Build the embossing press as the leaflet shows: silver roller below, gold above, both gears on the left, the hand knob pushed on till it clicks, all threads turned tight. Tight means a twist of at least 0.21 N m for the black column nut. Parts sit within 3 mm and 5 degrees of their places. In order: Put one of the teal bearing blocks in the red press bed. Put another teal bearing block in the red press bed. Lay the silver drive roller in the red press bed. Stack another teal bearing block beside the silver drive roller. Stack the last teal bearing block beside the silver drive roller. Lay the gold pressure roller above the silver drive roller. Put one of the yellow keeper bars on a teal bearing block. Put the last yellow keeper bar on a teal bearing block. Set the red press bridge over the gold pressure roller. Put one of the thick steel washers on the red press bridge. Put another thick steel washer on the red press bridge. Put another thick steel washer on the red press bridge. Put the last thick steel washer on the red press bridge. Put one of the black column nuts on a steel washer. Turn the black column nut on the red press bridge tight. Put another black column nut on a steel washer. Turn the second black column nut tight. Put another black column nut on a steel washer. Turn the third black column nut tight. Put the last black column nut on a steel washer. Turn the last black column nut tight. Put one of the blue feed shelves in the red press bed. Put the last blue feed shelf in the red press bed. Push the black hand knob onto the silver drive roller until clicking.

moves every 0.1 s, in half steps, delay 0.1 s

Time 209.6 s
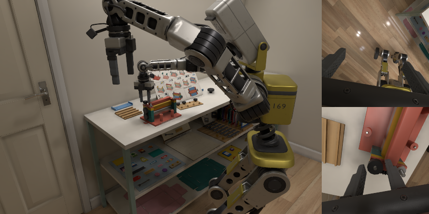C522 R469626576500600500597500474038e541573583 L467550430500600500525500597110e526524401

R500500500500390500500
R500500500500390500500
R500500500500390500500
R500500500502390500500
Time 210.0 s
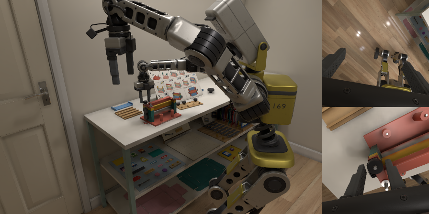C522 R469626576500600500584500555038e541573583 L467550430500600500525500597110e526524401

R500500500502390500500
R500500500500390500500
R500500500500390500500
R500500500500390500500
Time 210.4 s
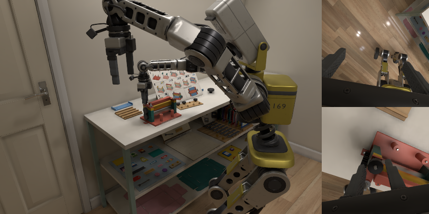C522 R469626576499600500525500597038e541574583 L467550430500600500525500597110e526524401

R500500500500390500500
R500500500500390500500
R500500500502404500479
R500500500500482500500
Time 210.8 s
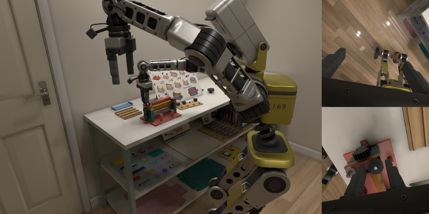C522 R469626576499600500437500578035e541574583 L467550430500600500525500597110e526524401

R500500500500566500500
R500500500500604500500
R500500500498610500500
R500500500500612500500
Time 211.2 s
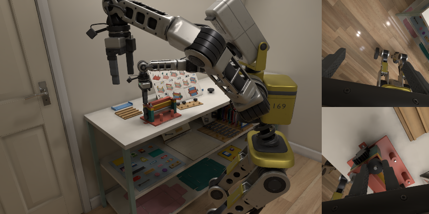C522 R469626576499600501479499598027e541574583 L467550430500600500525500597110e526524401

R500500500500608500500
R500500500498586500500
R500500500500566500500
R500500500500558502500
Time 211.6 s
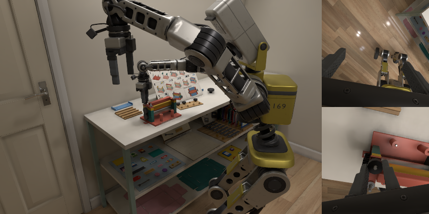C522 R469626576500600501548499587027e541574583 L467550430500600500525500597110e526524401

R500500500500554502500e500490502
R500500500500554500500
R500500500500554500500
R500500500500554502500
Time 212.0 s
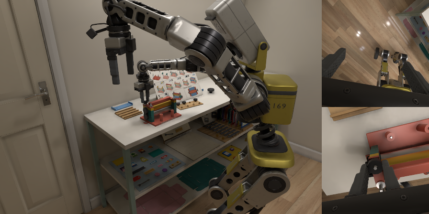C522 R469626576500600501580500560027e541573583 L467550430500600500525500597110e526524401

R500500500500556502500
R500500500500556502500
R500500500498556502500
R500500500498556502500
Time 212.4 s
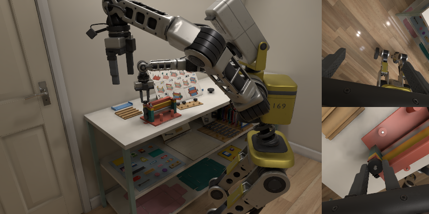C522 R469626576500600501597500523027e541573583 L467550430500600500525500597110e526524401

R500500500500554502500
R500500500500542500500
R500500500500528500500
R500500500500494500500
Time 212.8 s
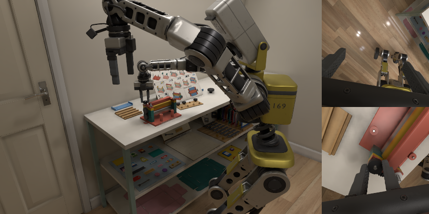C522 R469626576500600500599500490027e541573583 L467550430500600500525500597110e526524401

hold
hold
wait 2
R500500500500502500500
R500500500500506500500
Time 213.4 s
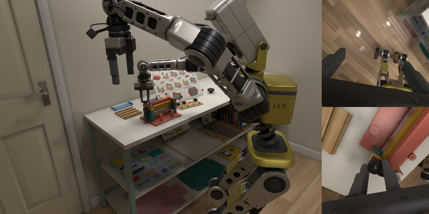C522 R469626576500600500600500493027e541573583 L467550430500600500525500597110e526524401

R500500500500512500500
R500500500500514500500
R500500500500510500500
hold
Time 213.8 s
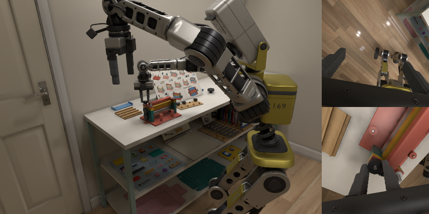C522 R469626576500600500599500488027e541573583 L467550430500600500525500597110e526524401

hold
R500500500500504500512
hold
hold
hold
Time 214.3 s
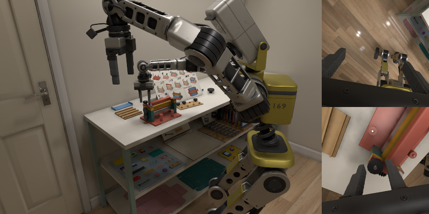C522 R469626576500600500599500487039e541573583 L467550430500600500525500597110e526524401

R500490500
R502472500500498500500
R514458514500488500500
R538456539500476500500
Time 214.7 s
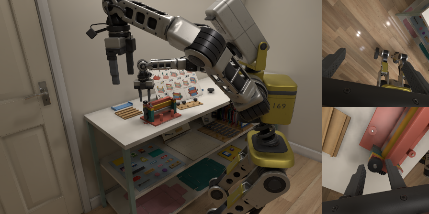C522 R470623576500600500599500487039e541572583 L467550430500600500525500597110e526524401

R561468562500464500500
R575484576500454500500
R583494583500448500500
R582498585500444498500
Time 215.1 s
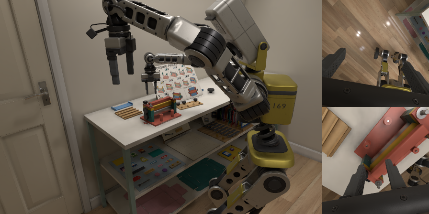C522 R481616588499600501599501513039e553569594 L467550430500600500525500597110e526524401

R582502585500442498500
R583508583500440498500
R583520583500438498500
R579530580498438500500
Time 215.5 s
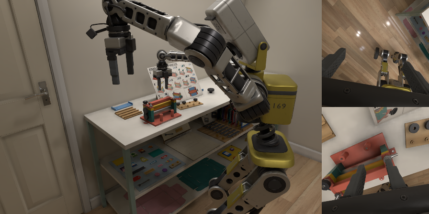C522 R497616605500600501587500549039e571571605 L467550430500600500525500597110e526524401

R577542578500440500500
R574554574500444500500
R566562567500450498500
R559568560500456498500
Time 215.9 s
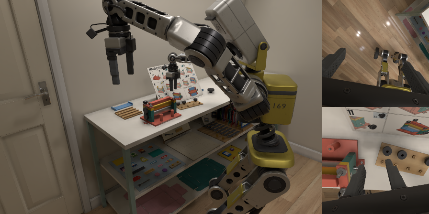C522 R515624622500600500556500583039e587575609 L467550430500600500525500597110e526524401

R546562548500466500500
R532548532500478500500
R518528518502488500500
hold
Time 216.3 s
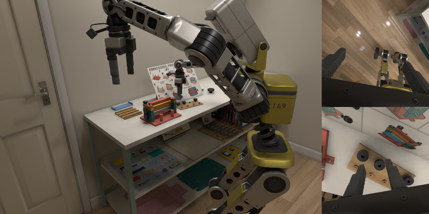C522 R527639635500600500528500596039e594578610 L467550430500600500525500597110e526524401

hold
R500500500500500500500
hold
hold
R511512493
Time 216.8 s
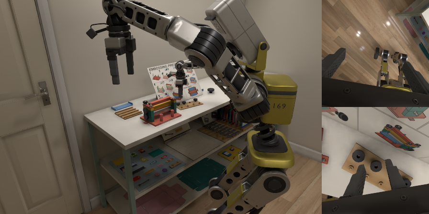C522 R528640636500600500526500597039e595578610 L467550430500600500525500597110e526524401

R522526489500502500500
R526538489
R521542491498502500500
R513538494
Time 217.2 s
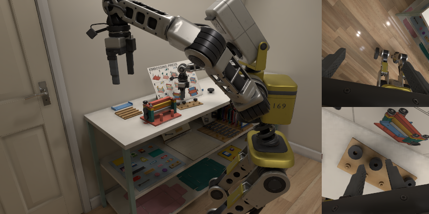C522 R532647634500600500527500596039e599579610 L467550430500600500525500597110e526524401

R504530499
R500516500
R500504500
hold
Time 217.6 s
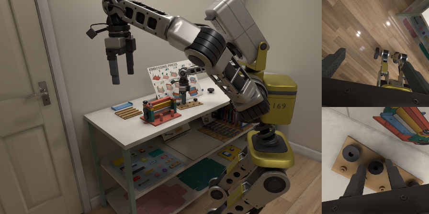C522 R533652633500600500528500596039e599580610 L467550430500600500525500597110e526524401

R500500500500500500477
hold
hold
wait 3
R500480500500496500500
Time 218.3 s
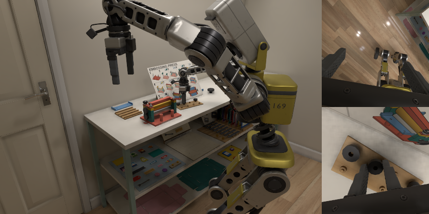C522 R533652633500600500528500596029e599580610 L467550430500600500525500597110e526524401

R500460498500488500500
R497448492500466500500
R490448481500442500500
R485454472500430500500
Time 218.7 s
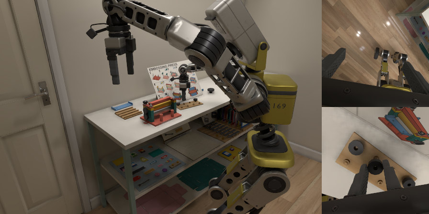C522 R533646633500600500520500598029e600579610 L467550430500600500525500597110e526524401

R482462466500426500500
R480468463500424500500e492488501 Le500500500
R482472464500424498500
R484474466500426498500
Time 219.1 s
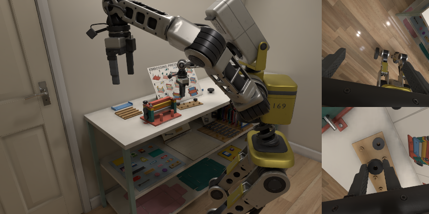C522 R529636626500600500460500592029e600577610 L467550430500600500525500597110e526524401

R484476468500426500500
R482476468500426500500
R482474466500426500500
R484474468500424500500
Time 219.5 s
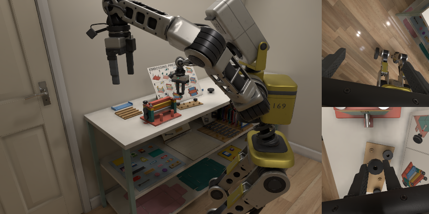C522 R526630618500600501417500555029e597576610 L467550430500600500525500597110e526524401

R484476468500426500500
R482476466500426500500
R482476464500426498500
R481478461500426498500
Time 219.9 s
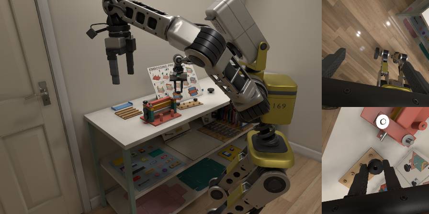C522 R522625611499600501400499501029e594575610 L467550430500600500525500597110e526524401

R479482457500426500500e474490497
R475486455500426500500e474490497
R476488453500432500500e470494496
R479494459500446500500e474492495
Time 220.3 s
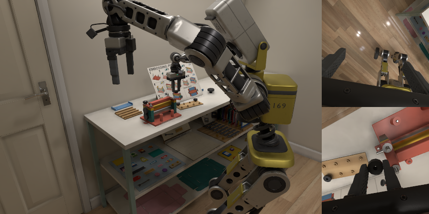C522 R517620601499600501415500447029e589573610 L467550430500600500525500597110e526524401

R484498468500462500500e480498498
R490498483500482500500e490502499
hold
hold
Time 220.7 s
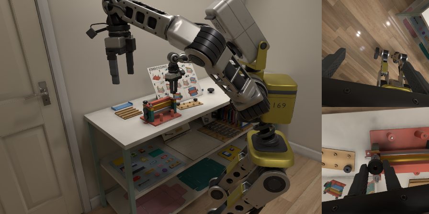C522 R514619594499600501435500424029e584573609 L467550430500600500525500597110e526523400

hold
hold
R502504500
R502510500498498498500
R500512500
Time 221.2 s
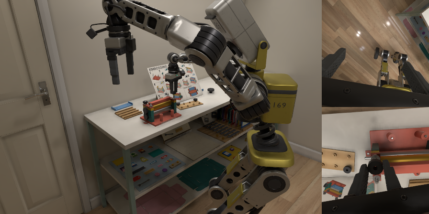C522 R514620594499600501435500424029e584573609 L467550430500600500525500597110e526523400

R498512500
R500512500
R500510500
R500510500
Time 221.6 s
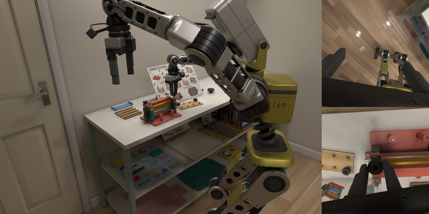C522 R514623594500600500436500423029e584574609 L467550430500600500525500597110e526523400

R500512500
R500512500
R500510502
hold
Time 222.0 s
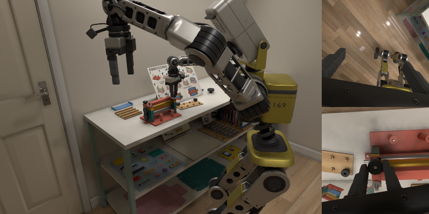C522 R514625594500600500436500424029e584574609 L467550430500600500525500597110e526523400

hold
hold
R500504500500550500500
R500504500502598500500
R500504502500616500500
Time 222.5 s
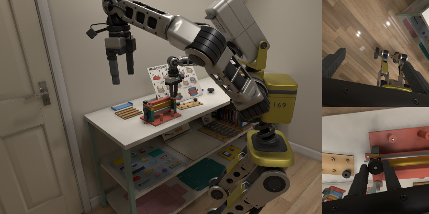C522 R514625594500600500432500427029e584575609 L467550430500600500525500597110e526523400

R500504502500618500500e498496500 Le500500502
R500504502500618498500
R500504502500618500500
R502504502500618500500
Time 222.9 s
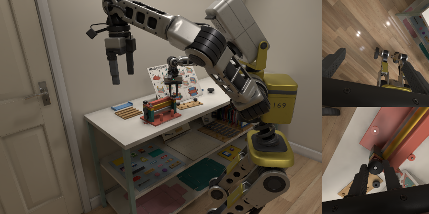C522 R514625594500600500401500515029e584574609 L467550430500600500525500597110e526523400

R502504502500618498500
R502504502500618498500
R502504502500616498500e500494500 Le500500502
R502504502500616498500
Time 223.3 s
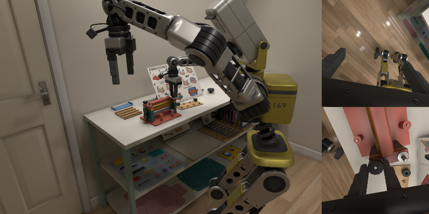C522 R514625594501600500450500586029e584575609 L467550430500600500525500597110e526523400

R502504502500618500500
R502504502500618500500
R502504500498618498500
R502504500498618500500
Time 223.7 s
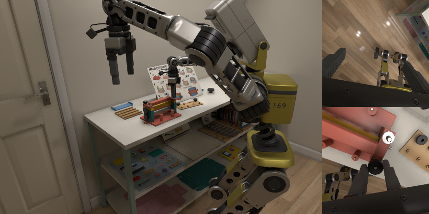C522 R514625594500600500534500594029e584574609 L467550430500600500525500597110e526523401

R502504500500618500500e504496500 Le500500502
R502504500500618500500
R502504500498616500500
R502504500498616500500
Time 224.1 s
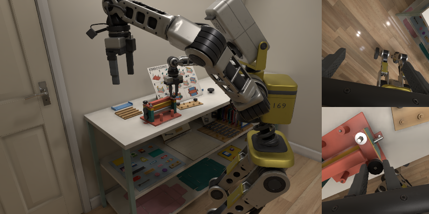C522 R514625594500600499595500532029e585574609 L467550430500600500525500597110e526523401

R502504500500618500500
R502504500500618500500e502494498
R502504500500610500500
R502504500500568500500
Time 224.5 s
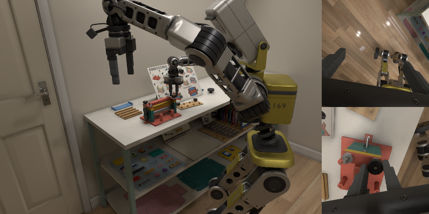C522 R514625594499600500585501447029e585574609 L467550430500600500525500597110e526524401

R502504500500524500500
hold
hold
R500500500
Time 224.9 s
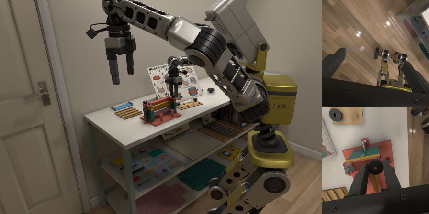C522 R514625594499600500565500424029e585574609 L467550430500600500525500597110e526524401

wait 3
R500502500500450500510
R502504500500402500509
R502502500500386500500
R500498500500382500500
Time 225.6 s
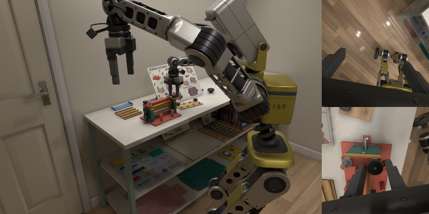C522 R514626594499600499588500453038e585574609 L467550430500600500525500597110e526524401

R498498500502382500500
R500500500502382500500e496492498
R500500500500382500500 Le496506498
R500498500500382500500
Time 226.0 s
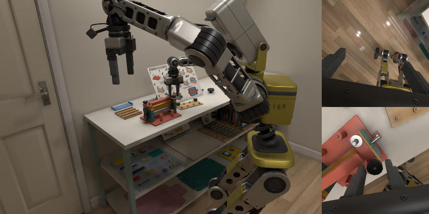C522 R514626594500600500592500539038e585574609 L467550430500600500525500597110e526524401

R500500498500382500500
R500500500500384500500
R500500502500384500500
R500500500500382500500
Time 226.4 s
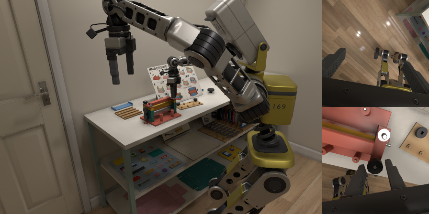C522 R514625594500600500527500596038e585574609 L467550430500600500525500597110e526525401

R500500500500382500500
R500500500500382502500
R500500500500382500500
R500500500500384500500
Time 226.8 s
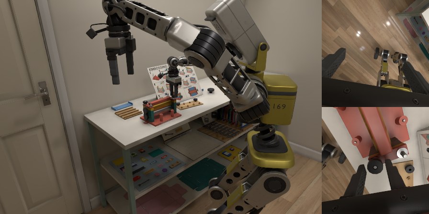C522 R514625594500600500441500581038e585575609 L467550430500600500525500597110e525525401

R498500500500384500500e502496500
R500500500500382500500
R500500500500382500500
R500500500500382500500
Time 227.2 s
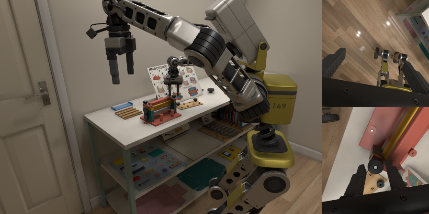C522 R514625594500600500400500505038e585574609 L467550430500600500525500597110e526524401

R500500500500382500500
R502502500500384500500e498496498
R500500500500384500500
R500498500500398500479
